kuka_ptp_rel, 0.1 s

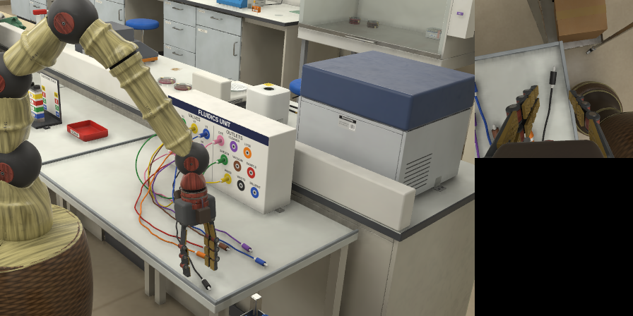R joints 50 1 38 105 -11 31 56, 316 -388 46, -1 -14 -99, -99 13 0, 58. Torso joints 131. Base. Camera -499 -1369 889, 63 67 -39, 74 -67 4

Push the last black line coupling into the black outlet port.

PTP_REL {A1 -0.04, A2 0.16, A3 0.01, A4 -0.26, A5 -0.12, A6 0.22, A7 1.12}
GRIP(25.3)
